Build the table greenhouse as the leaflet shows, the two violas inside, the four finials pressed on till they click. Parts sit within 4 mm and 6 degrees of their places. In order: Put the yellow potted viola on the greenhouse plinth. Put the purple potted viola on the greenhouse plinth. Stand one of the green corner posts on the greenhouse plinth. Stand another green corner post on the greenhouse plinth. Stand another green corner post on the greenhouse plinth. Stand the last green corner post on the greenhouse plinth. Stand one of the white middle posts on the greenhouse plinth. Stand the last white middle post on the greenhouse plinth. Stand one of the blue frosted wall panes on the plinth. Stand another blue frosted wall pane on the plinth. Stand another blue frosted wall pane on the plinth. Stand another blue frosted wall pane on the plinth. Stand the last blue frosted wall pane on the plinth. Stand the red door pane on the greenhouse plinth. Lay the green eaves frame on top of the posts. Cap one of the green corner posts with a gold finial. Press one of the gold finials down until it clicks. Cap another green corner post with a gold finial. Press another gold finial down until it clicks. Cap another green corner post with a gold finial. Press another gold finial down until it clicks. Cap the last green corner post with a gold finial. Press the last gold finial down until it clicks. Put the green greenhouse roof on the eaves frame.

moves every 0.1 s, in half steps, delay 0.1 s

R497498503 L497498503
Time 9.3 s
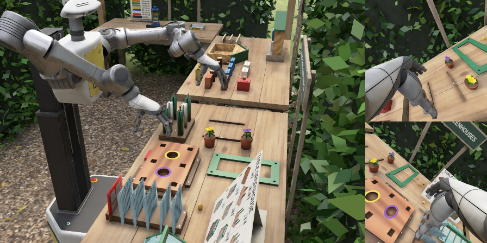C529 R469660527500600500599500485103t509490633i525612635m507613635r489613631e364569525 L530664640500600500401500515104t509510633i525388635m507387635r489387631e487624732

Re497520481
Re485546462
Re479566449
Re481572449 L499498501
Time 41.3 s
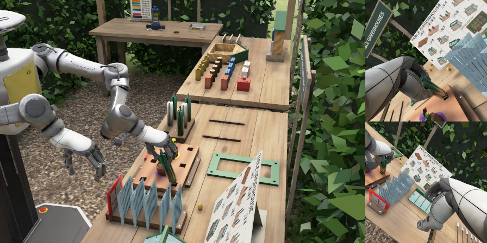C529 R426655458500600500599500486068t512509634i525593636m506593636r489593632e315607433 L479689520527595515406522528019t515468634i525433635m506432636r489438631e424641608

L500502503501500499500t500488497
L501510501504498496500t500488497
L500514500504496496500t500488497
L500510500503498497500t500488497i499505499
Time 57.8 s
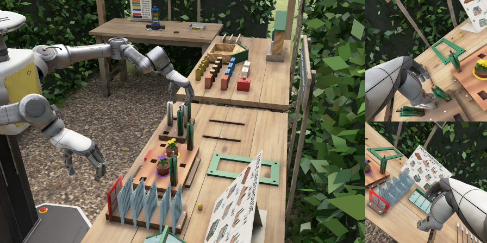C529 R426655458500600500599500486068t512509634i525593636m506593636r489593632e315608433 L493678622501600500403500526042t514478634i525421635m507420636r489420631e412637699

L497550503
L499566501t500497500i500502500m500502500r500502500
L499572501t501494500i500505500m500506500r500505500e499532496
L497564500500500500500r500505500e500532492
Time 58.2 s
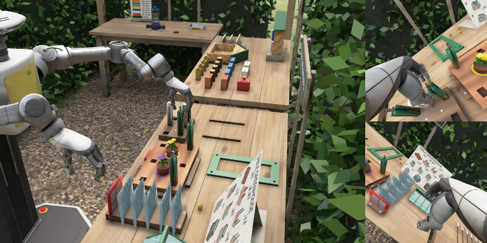C529 R426654458500600500599500486068t512509634i525593636m506593636r489593632e315608433 L493688623500600500404500527039t514477634i525422635m507421636r489421631e411641699

L497546503t501495500i500505500m500506500r500505500e499524496
L497530503t501496500i500505500m500506500r500505500
L499514501i500505500m500506500r500505500
Lt501496500i500505500m500506500r500505500
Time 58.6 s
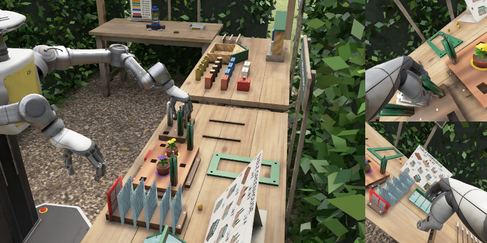C529 R426655458500600500599500486068t512509634i525593636m506593636r489593632e315607433 L493697623499600500404500527026t515471634i525429635m507429636r489428631e411646699

Lt501496500i500505500m500506500r500505500
Lt500501500i500505500m500501499r500505500
Lt500496499i499502499m500502499r500507500
Lt501488497i499504498m499503498
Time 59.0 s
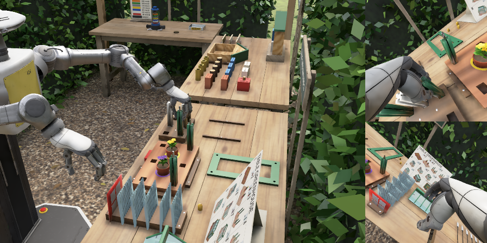C529 R426654458500600500599500486068t512509634i525593636m506593636r489593632e315607433 L493698622500600500404500527022t515471635i526433636m507433636r489434631e411646698

Lt502481494i499506497m499505498
Lt502482495i499508497
L497496503t501485496i499509498m500506498
L497484503t501486496
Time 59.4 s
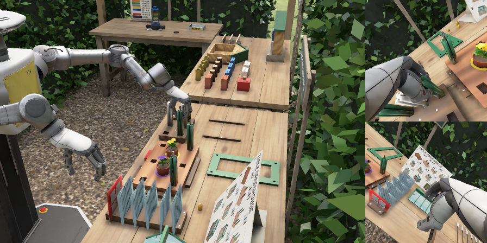C529 R426655458500600500599500486068t512509634i525593636m506593636r489593632e315607433 L493698623500600500404500527018t516467634i525433635m506433636r489438631e411646699

L499470501t501486496
L499452501t501485496
L494442497t501485496
L476452479t501485495m500507497
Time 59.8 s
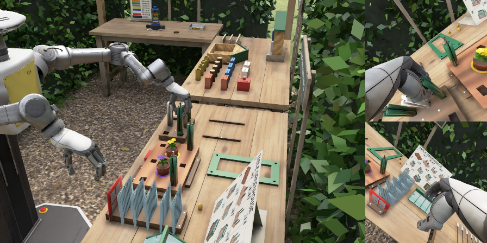C529 R426654458500600500599500486068t512509634i525593636m506593636r489593632e315607433 L493691623500600500404500527019t516468634i525433636m507432636r489438631e411644699

L453470456t501484495
L433488434501500499500t501484495
L422490422t500485496
L418494412503500497500t500485496e525510459
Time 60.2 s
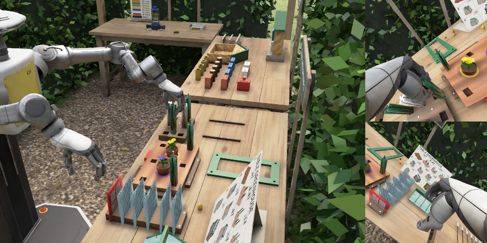C529 R426654458500600500599500486068t512509634i525593636m506593636r489593632e315607433 L483686612501600500404501526019t516468634i525433636m507432636r489438631e412642697

L421494409503500497500t500485496e530508449
L426496405503500494500t500484496e535512434
L429498403503500494500t500484495
L434498400505500493500t500484495
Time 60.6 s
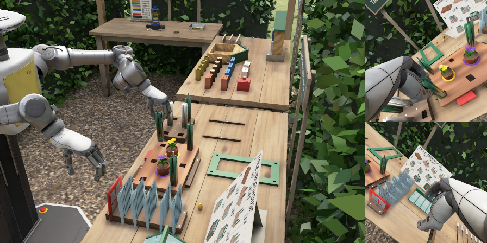C529 R426654458500600500599500486068t512509634i525593636m506593636r489593632e315607433 L467685591505600503404504526019t516468634i525433636m507432636r489438631e420645684

L440498398505500493500t500484495
L448498391505502490500t500484496e534510388
L453502389505502490500t500484496e529506380
L461502387506500489500t500484496e522502372
